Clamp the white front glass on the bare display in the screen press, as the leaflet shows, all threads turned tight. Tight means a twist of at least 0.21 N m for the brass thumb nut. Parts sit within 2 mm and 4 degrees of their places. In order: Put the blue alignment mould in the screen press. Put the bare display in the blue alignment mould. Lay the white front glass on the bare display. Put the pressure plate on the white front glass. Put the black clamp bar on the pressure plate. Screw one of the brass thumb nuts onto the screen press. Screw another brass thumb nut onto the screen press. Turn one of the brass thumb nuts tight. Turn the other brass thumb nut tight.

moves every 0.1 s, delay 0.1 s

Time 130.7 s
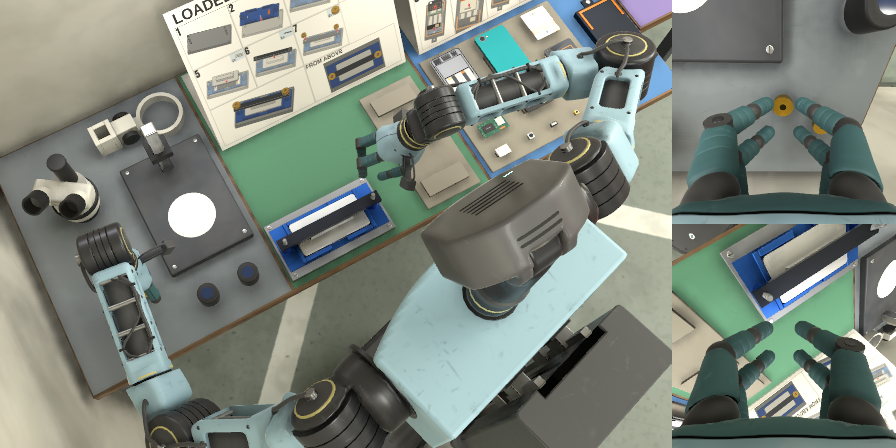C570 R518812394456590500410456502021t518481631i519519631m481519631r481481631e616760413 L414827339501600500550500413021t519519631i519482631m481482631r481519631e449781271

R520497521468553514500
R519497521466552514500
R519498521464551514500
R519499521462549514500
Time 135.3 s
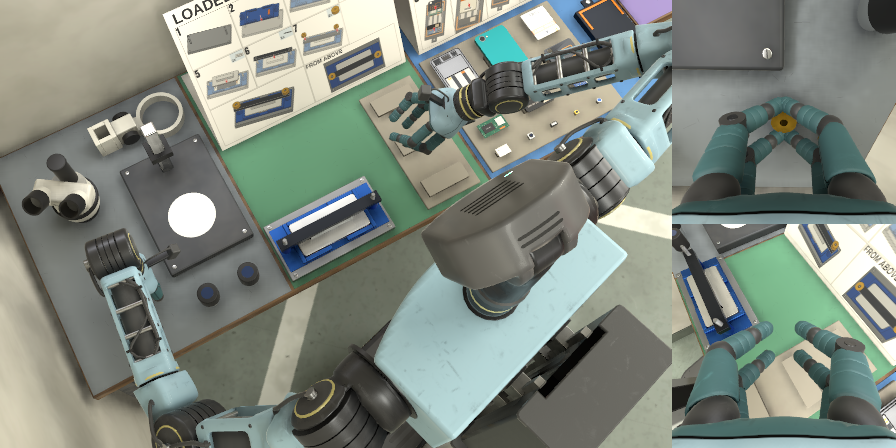C570 R531810410429571500500500600021t518481631i519519631m481519631r481481631e634730404 L415835339500600500550501413000t520501629i519495630m481497630r481503630e451783271

L511482503500506500500
L523476508500513500500
L541472515500524500500
L557471522500533500500
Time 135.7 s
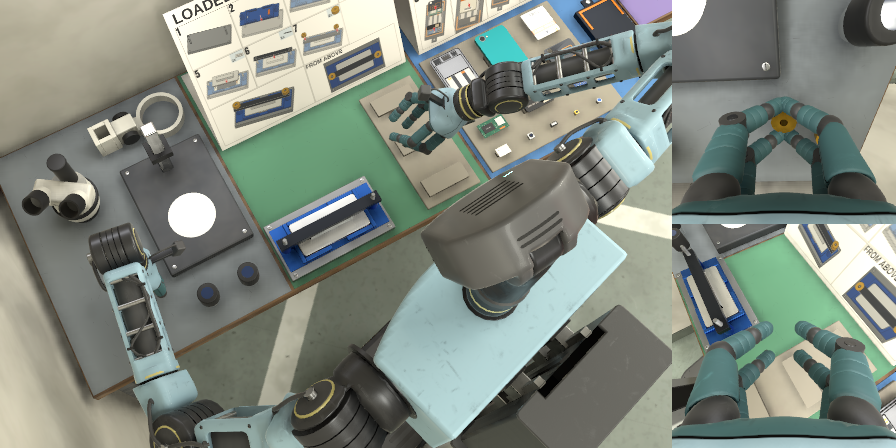C570 R531810410429571500500500600021t518481631i519519631m481519631r481481631e634730404 L420828342499600500540501408000t520501629i519495630m481497630r481503630e450783271

L569473527500539500500e500499514
L575476529500542500500e496493519
L578479530500544500500e491487524
L578482529500545499500e489482529
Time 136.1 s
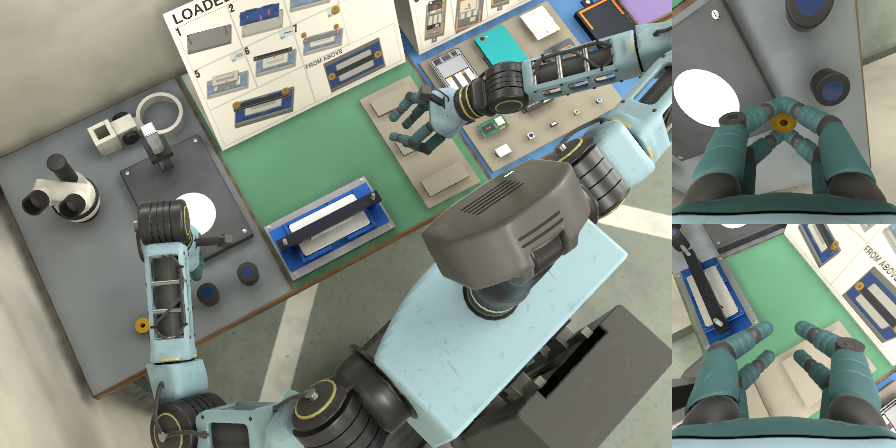C570 R531810410429571500500500600021t518481631i519519631m481519631r481481631e634730404 L442820351499600501498501400000t520501629i519495630m481497630r481503630e449782276

L579485529499546499500e490479536
L579486528499546499500e496482542
L579488529499546499500e501481548
L579489529500545499500e508484552
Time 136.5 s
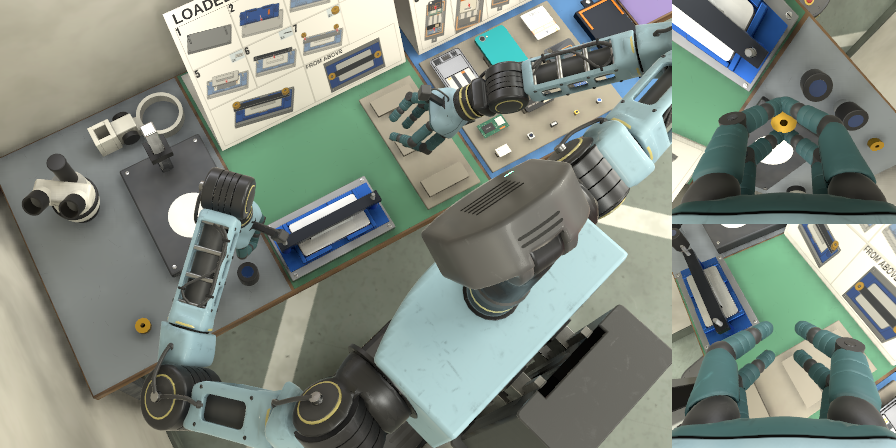C570 R531810410429571500500500600021t518481631i519519631m481519631r481481631e634730404 L466816361499600500451500413000t520501629i519495630m481497630r481503630e447776288

L579490530500545499500e516487555
L579492530500546499500
L580494530500546499500
L579496529500546500500
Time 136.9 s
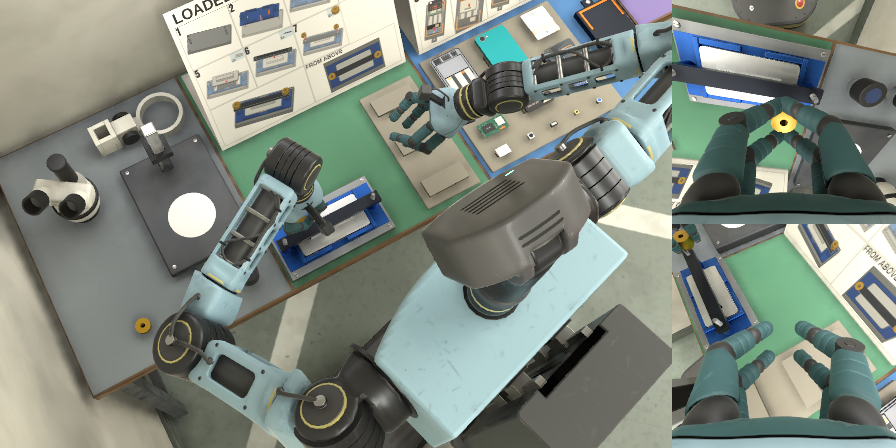C570 R531810410429571500500500600021t518481631i519519631m481519631r481481631e634730404 L487814370499600500419500442000t520501629i519495630m481497630r481503630e451773301

L577500528501544500500
L571503526501541499500
L556508521501532499500
L539510514501523499500
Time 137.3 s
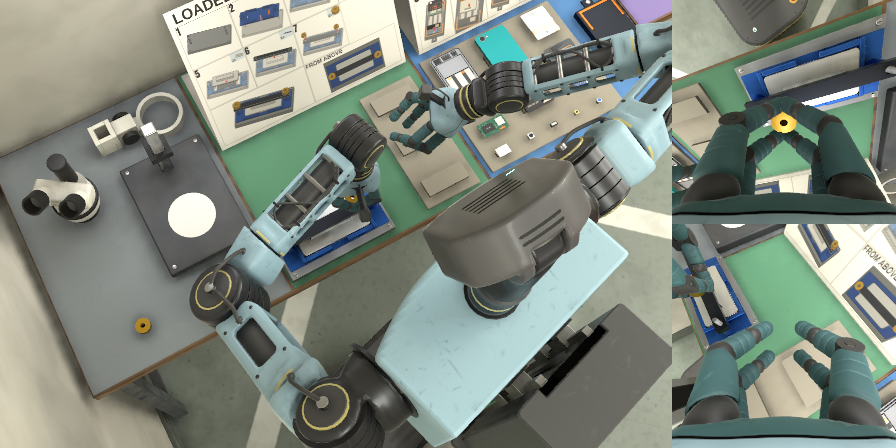C570 R531810411429571500500500600021t518481631i519519631m481519631r481481631e634730404 L511814380499600500401499485000t520501629i519495630m481497630r481503630e463771318

L521508507
hold
L503501500
hold
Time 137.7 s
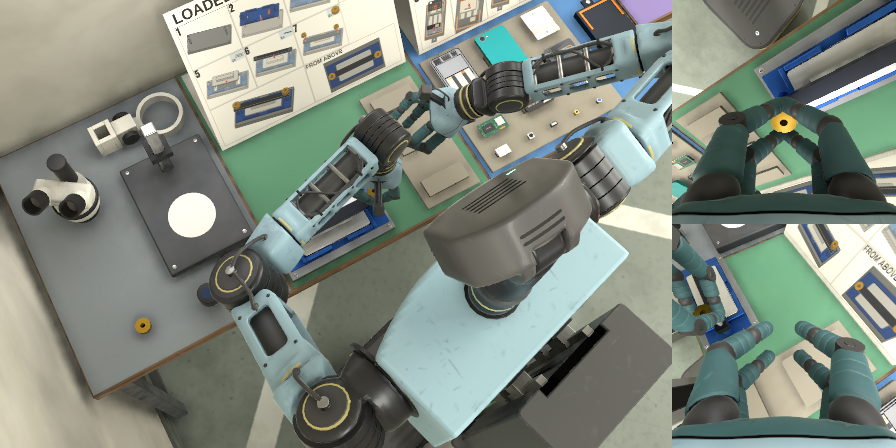C570 R531810410429571500500500600021t518481631i519519631m481519631r481481631e634730404 L518816383500600500400500500000t520501629i519495630m481497630r481503630e469770324

hold
L500500499500500500500
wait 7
L500501499
L499503499
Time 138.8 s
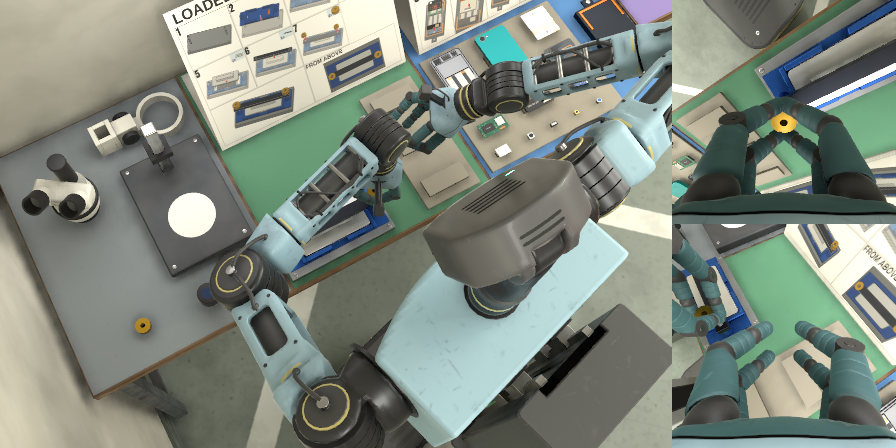C570 R531810410429571500500500600021t518481631i519519631m481519631r481481631e634730404 L518817383500600500400500500000t520501629i519495630m481497630r481503630e469770324

L499506499
L499507499
L500508499
L500508499
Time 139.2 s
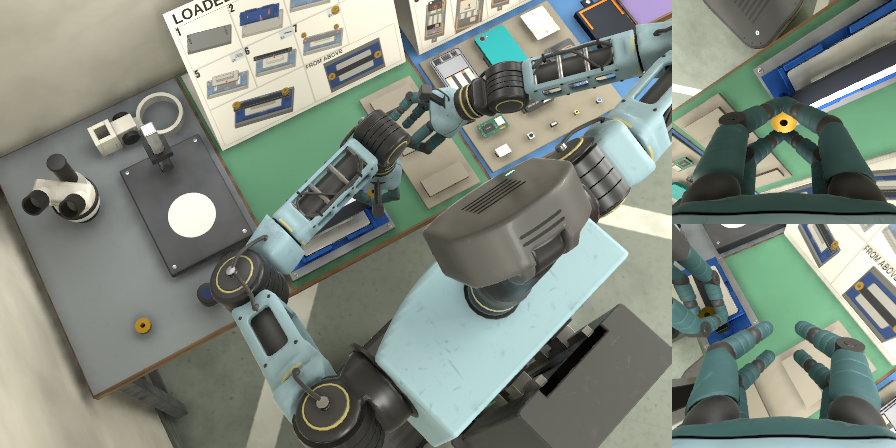C570 R531810410429571500500500600021t518481631i519519631m481519631r481481631e634730404 L518818383500600500400500500000t520501629i519495630m481497630r481503630e469770323

L500507499
hold
hold
hold
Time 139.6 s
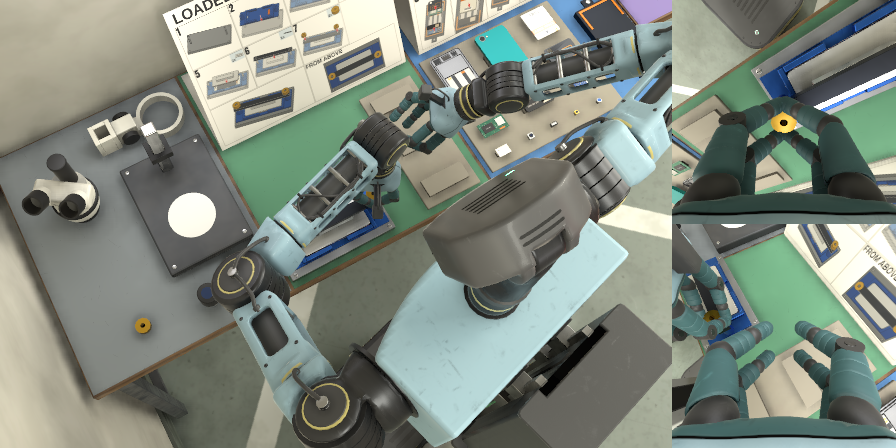C570 R531810410429571500500500600021t518481631i519519631m481519631r481481631e634730404 L518821383500600500400500500000t520501629i519495630m481497630r481503630e470771323

L500499498
hold
Lt499495497i500511494m500511494r500488493
Lt499504500i500501498m500500498r500499498
Lt499514502i500490501m500488501r500511501
Lt499518502i500486501m500484501r500516501
Lt499517502i500484502m500483502r500517502
Lt499509500i500490501m500488501
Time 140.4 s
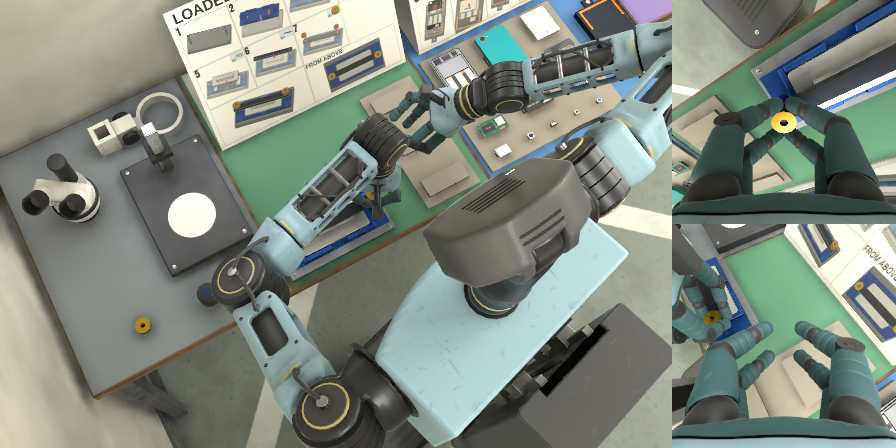C570 R531810410429571500500500600021t518481631i519519631m481519631r481481631e634730404 L518821383500600500400500500012t519515631i519486630m481487630r481513631e470771323

Lt500502500i500496501m500495501r500504500
Lm500499500
Li500501500m500501500r500499500
Lr500499500
L500495499
L500486499m500501500
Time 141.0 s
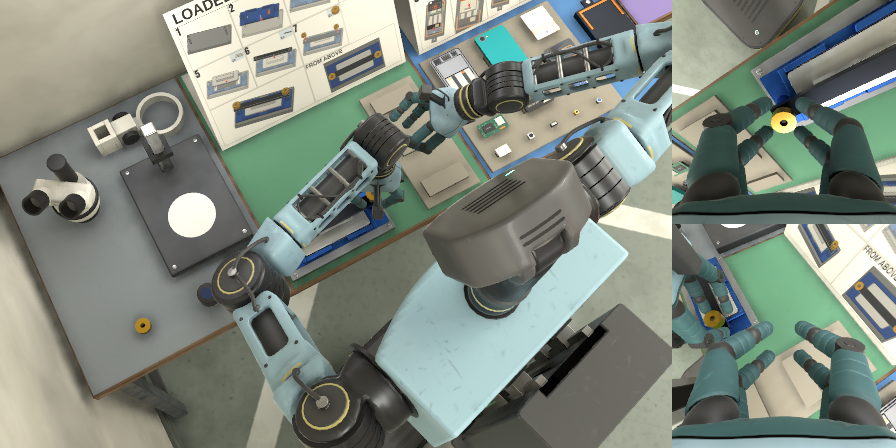C570 R531810410429571500500500600021t518481631i519519631m481519631r481481631e634730404 L518821383500600500400500500023t519519631i519480631m481480631r481520631e470771323

L492480494500496500500
L477481486500487500500
L458486475500476500500
L442492466500467500500e458505460
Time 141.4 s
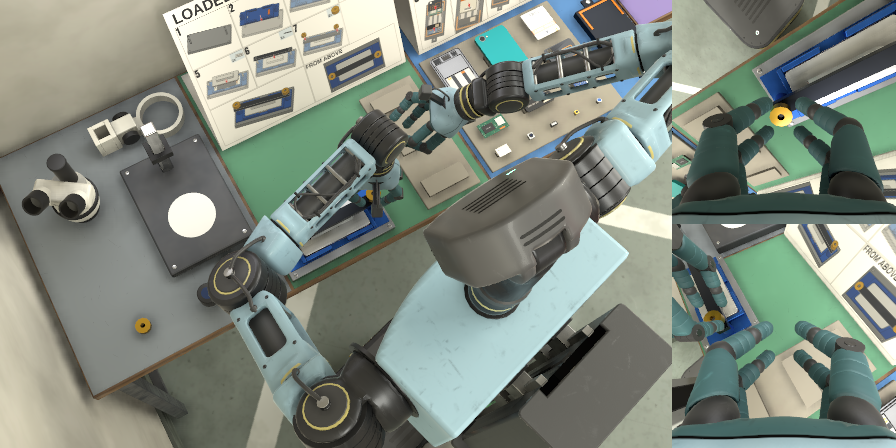C570 R531810411429570500500500600021t518481631i519519631m481519631r481481631e634730404 L515815381500600501400500493023t519519631i519481631m481481631r481519631e465771320

L431496460500461500500e450498451
L427499458499458500500e451495444
L426501457499457500500e456495440
L426502457499457500500
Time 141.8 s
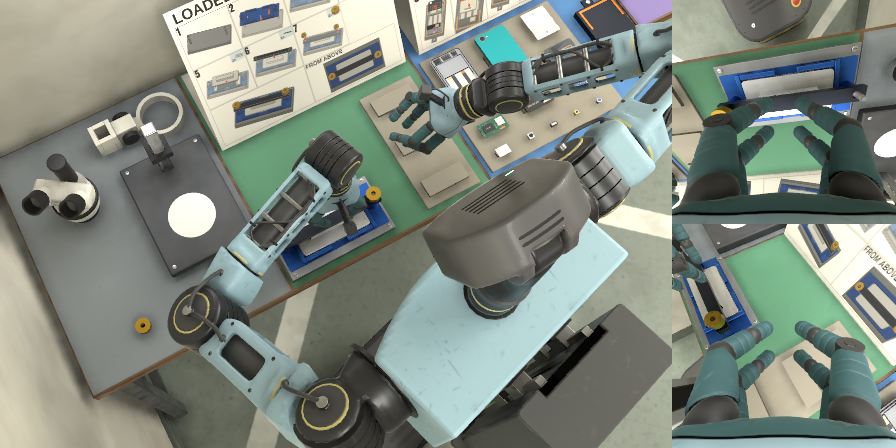C570 R531810410429570500500500600021t518481631i519519631m481519631r481481631e634730404 L497814371500600501409501459023t519519631i519481631m481481631r481519631e453771308

L426503456499457500500
L425504456499457500500
L425505456499457500500
L425506456499457501500
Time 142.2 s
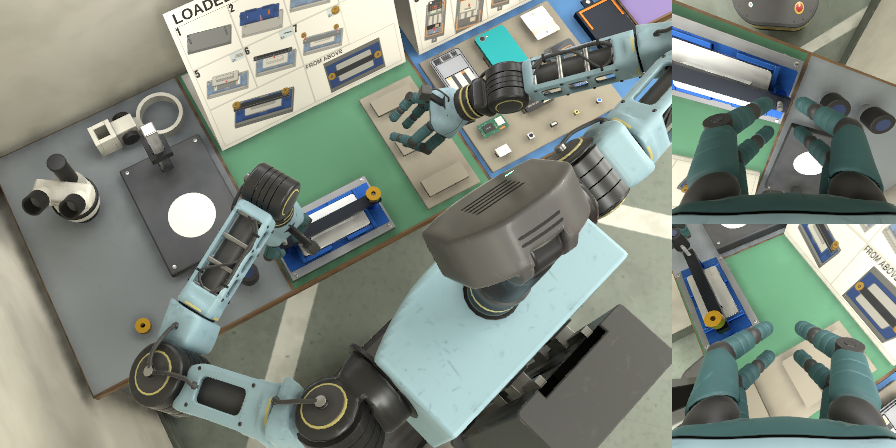C570 R531810410429570500500500600021t518481631i519519631m481519631r481481631e634730404 L471815356501600501441501419023t519519631i519481631m481481631r481519631e442769282

L425507456499457501500
L425508456499457501500
L425509457500457501500
L426510457500457501500
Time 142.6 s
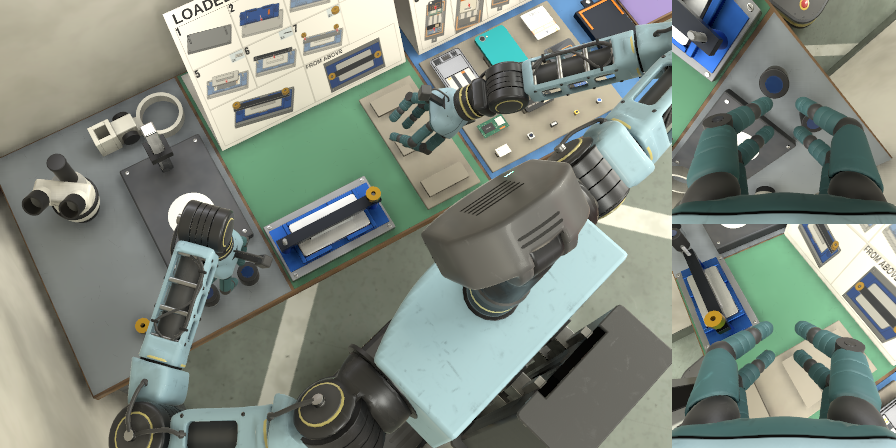C570 R531810410429570500500500600021t518481631i519519631m481519631r481481631e634730404 L451817344501600500479500402023t519519631i519481631m481481631r481519631e440767268

L427512458500458501500
L428514458499459501500
L437517463500464501500
L451520470500471501500
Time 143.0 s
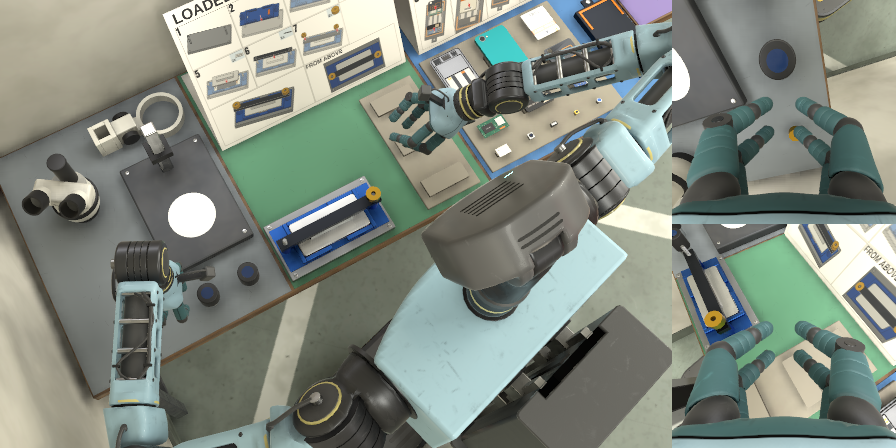C570 R531810410429571500500500600021t518481631i519519631m481519631r481481631e634730404 L425822329501600500530500404023t519519631i519481631m481481631r481519631e441762253

L468517481500481501500
L484511489
hold
hold
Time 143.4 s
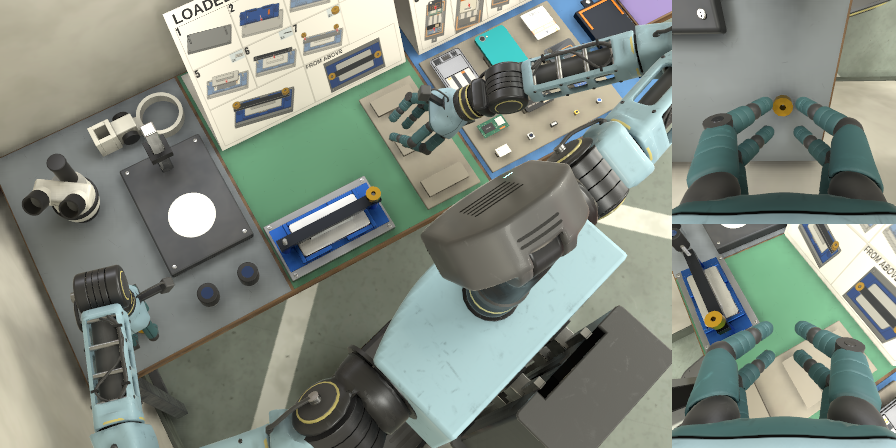C570 R531810410429571500500500600021t518481631i519519631m481519631r481481631e634730404 L414827322500600500549500413023t519519631i519481631m481481631r481519631e441762251

hold
L501500500500500500500
hold
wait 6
L502506501
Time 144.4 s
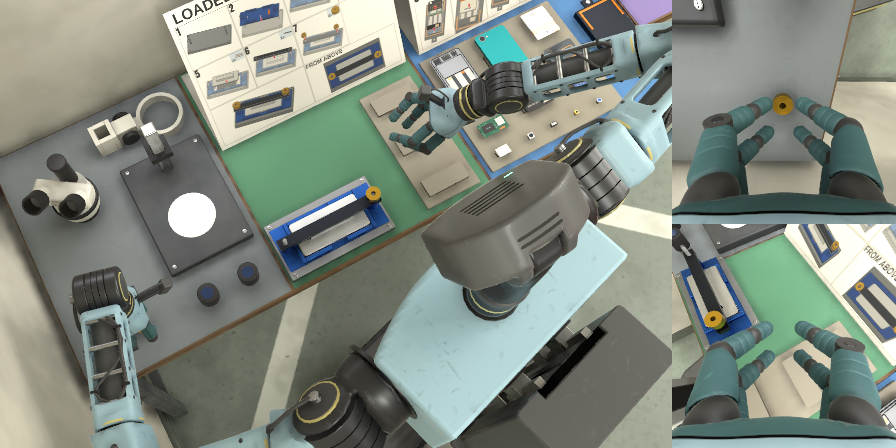C570 R531810410429571500500500600021t518481631i519519631m481519631r481481631e634730404 L414827322500600500550500413023t519519631i519481631m481481631r481519631e441762251

L503512502
L503516503
L502516501500499500500
L501514500
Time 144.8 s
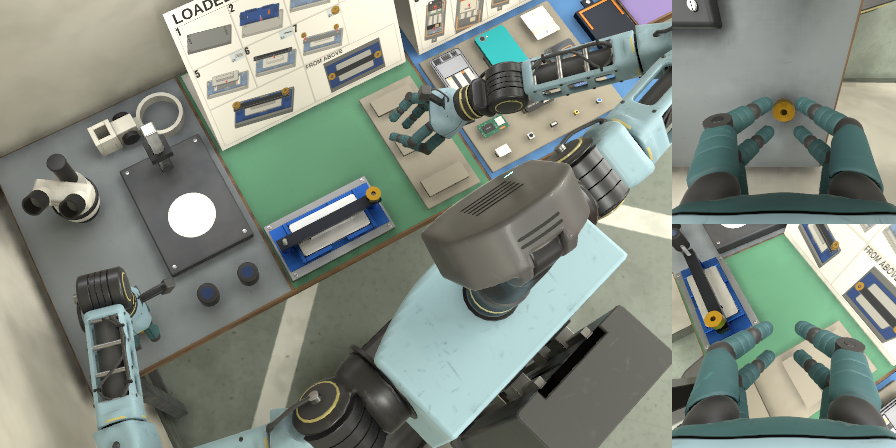C570 R531810410429571500500500600021t518481631i519519631m481519631r481481631e634730404 L415830323500600500550500413023t519519631i519481631m481481631r481519631e442763252

L501512500
L501509500
hold
hold
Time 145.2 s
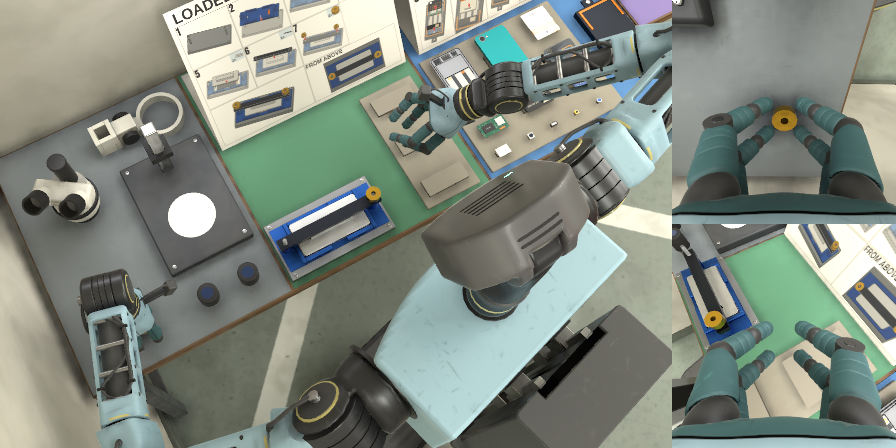C570 R531810410429571500500500600021t518481631i519519631m481519631r481481631e634730404 L415834323500600500550500414023t519519631i519481631m481481631r481519631e442765253

Lt500495500i500505500m500505500r500495500
hold
L500499499t500495500i500505500m500505500r500495500
Lt500495500i500505500m500505500r500494500
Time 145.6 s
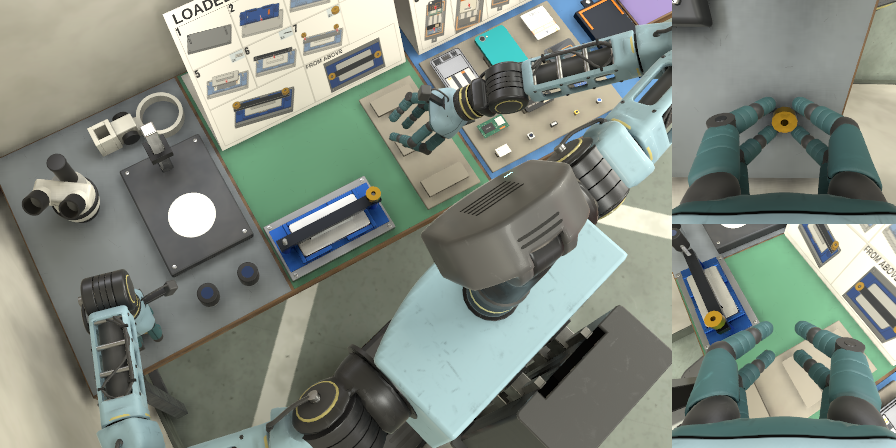C570 R531810410429571500500500600021t518481631i519519631m481519631r481481631e634730404 L415835323500600500550500414015t519515631i519484631m481484631r481516631e442765253

Lt500495500i500505500m500505500r500495500
Lt500495500i500505500m500505500r500495500
Lt500495500i500505500m500505500r500494500
Lt500495500i500505500m500505500r500495500
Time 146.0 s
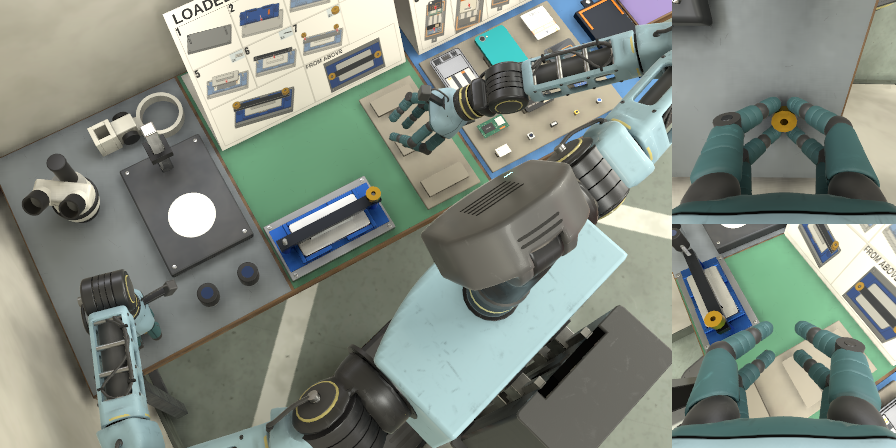C570 R531810410429571500500500600021t518481631i519519631m481519631r481481631e634730404 L415835323500600500550500414004t519510631i519490631m481490631r481510631e442765253

Lt500500499i500501500m500505500r500499500
Lt500497499i500505498m500505498r500495498
Lt500493496i500512494m500510494r500489494
Lt500490495i500515492m500512493r500485492
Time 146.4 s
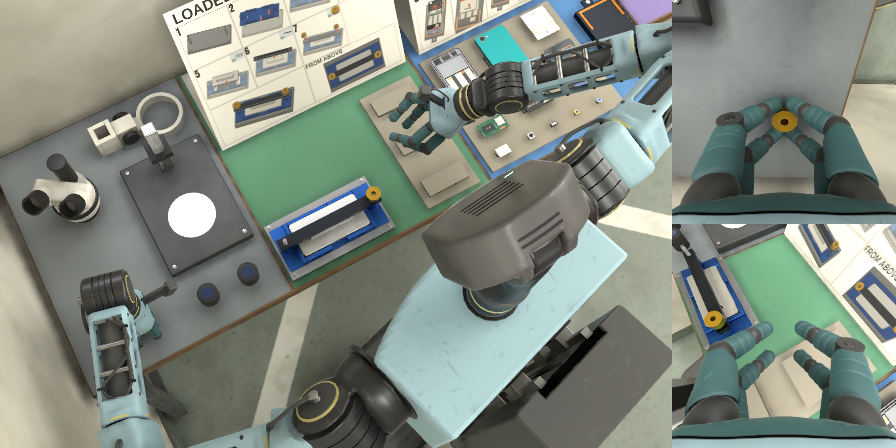C570 R531810410429571500500500600021t518481631i519519631m481519631r481481631e634730404 L415834323500600500550500414001t519508631i519491631m481493631r481508632e442765253

Lt499493497i500510495m500508496r500489495
Li500509496m500509496
hold
hold
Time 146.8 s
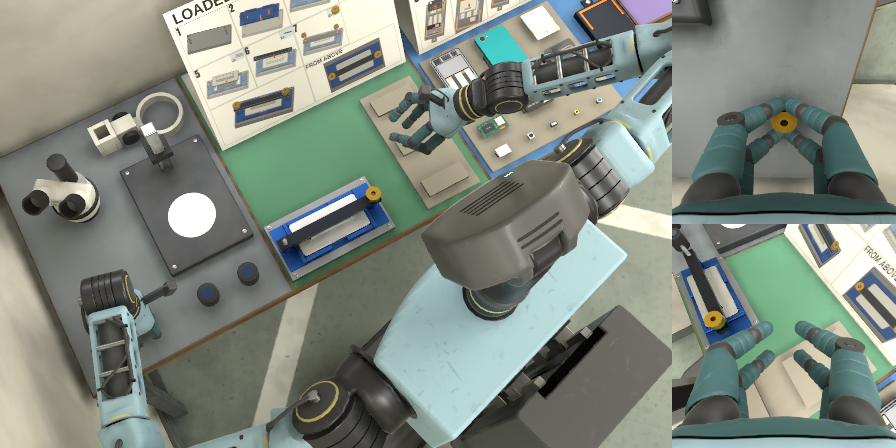C570 R531810410429571500500500600021t518481631i519519631m481519631r481481631e634730404 L415835323500600500550500414000t519506630i519494630m481494630r481506630e442765253

R498498495514485496500 L501496499
R496496491528470493500 L502491500
R494495488540456490500 L505483502500497500500
R494496486543450489500 L511475505500492500500
